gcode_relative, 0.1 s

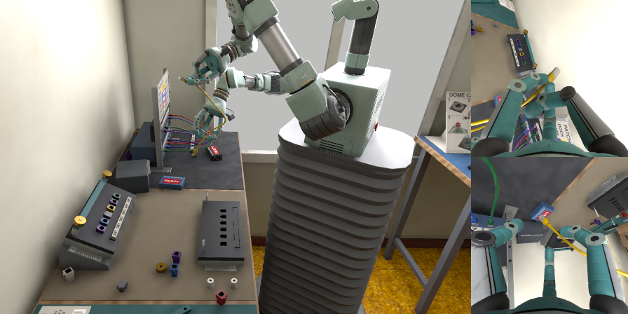R 495 115 174, 6 62 -78, -59 65 47, 58, tips 0 -54 146, 25 14 147, -24 14 147. L 468 232 417, 33 86 -39, 23 33 92, 15, tips 0 -28 100, 10 -5 147, -7 -3 146. Base. Camera -144 1034 697, 42 -77 -48, -87 -50 5

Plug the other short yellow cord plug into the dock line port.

T2 G91 G1 X0.0 Y0.0 Z0.0 A0.0 B0.0 C0.0 S16.7
